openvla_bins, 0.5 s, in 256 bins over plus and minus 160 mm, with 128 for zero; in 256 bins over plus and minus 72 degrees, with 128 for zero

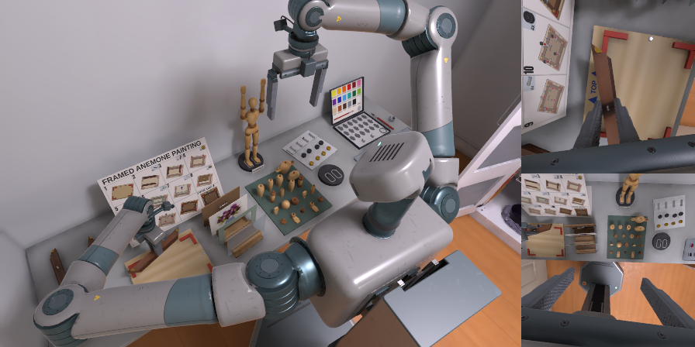R 89 -183 860, -4 65 76, 88 -33 34, 128. L -377 274 1123, -5 65 76, 79 49 -37, 23. Base. Camera 1132, 5 -65 -76

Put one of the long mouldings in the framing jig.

128 128 128 128 128 128 255 135 130 142 127 142 144 0 128 128 128
